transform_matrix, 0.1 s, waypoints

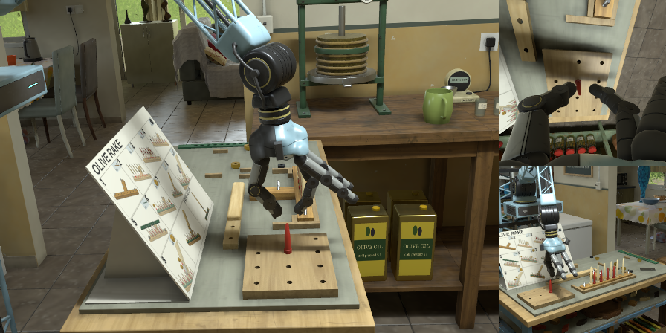R 839 -249 123, 10 1 -99, 99 2 10, 22, tips 0 -24 176, 30 125 157, 0 22 178, -30 125 157. Base. Camera 835 -1228 565, -6 94 -34, 100 5 -5
matrix: -0.025 0.994 0.102 0.839 1.000 0.024 0.007 -0.249 0.005 0.103 -0.995 0.123; gripper: 0.022; thumb: 0.000 -0.024 0.176; index: 0.030 0.125 0.157; middle: 0.000 0.022 0.178; ring: -0.030 0.125 0.157
base: 0.000 0.000 0.000

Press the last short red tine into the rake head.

matrix: -0.024 0.994 0.105 0.836 1.000 0.024 0.005 -0.275 0.003 0.105 -0.994 0.119; gripper: 0.023; index: 0.030 0.124 0.158; ring: -0.030 0.124 0.157
